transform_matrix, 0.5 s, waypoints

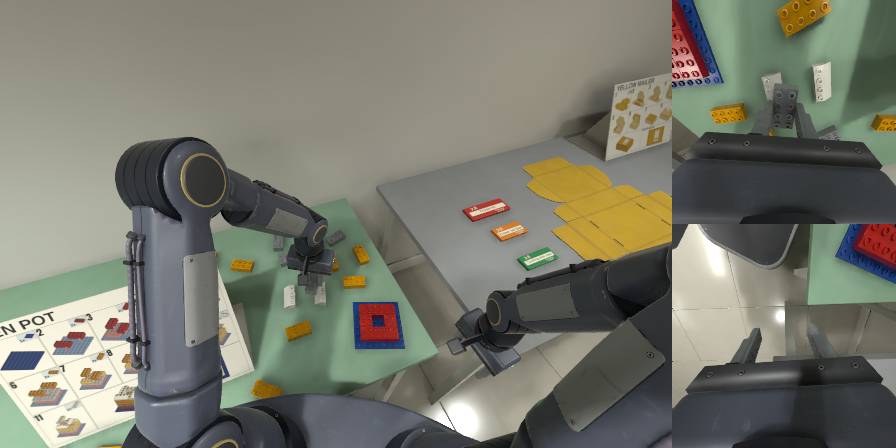R 290 -263 91, 0 0 -100, 86 50 0, 66. L 454 113 76, 0 1 -100, 8 100 1, 30. Base. Camera 51 8 759, 67 7 -74, 10 -99 0
right matrix: -0.504 0.864 0.000 0.290 0.864 0.504 0.002 -0.263 0.002 0.001 -1.000 0.091; gripper: 0.066
left matrix: -0.997 0.077 0.003 0.454 0.077 0.997 0.005 0.113 -0.002 0.005 -1.000 0.076; gripper: 0.030
base: 0.000 0.000 0.000

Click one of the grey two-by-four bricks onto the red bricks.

right matrix: -0.504 0.864 0.001 0.290 0.864 0.504 0.002 -0.263 0.001 0.001 -1.000 0.090
left matrix: -0.998 -0.066 -0.004 0.379 -0.066 0.998 0.003 -0.011 0.004 0.004 -1.000 0.077; gripper: 0.001
